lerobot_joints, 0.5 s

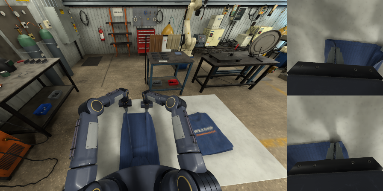R joints 0 79 19 47 -44 64 30, 648 -98 841, 1 0 -100, -6 -100 0, 4. L joints -2 74 16 48 -40 66 26, 646 94 881, 0 0 -100, -1 -100 0, 3. Torso joints 588. Base. Camera 58 -9 1608, 73 -7 -68, -10 -99 0
{"right_j1.pos": 0.1, "right_j2.pos": 78.8, "right_j3.pos": 18.9, "right_j4.pos": 46.8, "right_j5.pos": -44.1, "right_j6.pos": 64.1, "right_j7.pos": 30.3, "right_grip.pos": 4, "left_j1.pos": -2.3, "left_j2.pos": 74.3, "left_j3.pos": 16.5, "left_j4.pos": 48.4, "left_j5.pos": -39.6, "left_j6.pos": 66.5, "left_j7.pos": 25.9, "left_grip.pos": 3, "t1.pos": 588.2, "forward.pos": 0.0, "left.pos": 0.0, "turn_left.pos": 0.0}

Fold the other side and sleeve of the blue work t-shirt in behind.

{"right_j1.pos": 1.2, "right_j2.pos": 79.2, "right_j3.pos": 18.0, "right_j4.pos": 47.5, "right_j5.pos": -43.9, "right_j6.pos": 62.4, "right_j7.pos": 29.6, "right_grip.pos": 5, "left_j1.pos": -4.4, "left_j2.pos": 80.1, "left_j3.pos": 16.0, "left_j4.pos": 44.2, "left_j5.pos": -40.0, "left_j6.pos": 65.0, "left_j7.pos": 25.5, "left_grip.pos": 5, "t1.pos": 588.2, "forward.pos": 0.0, "left.pos": 0.0, "turn_left.pos": 0.0}
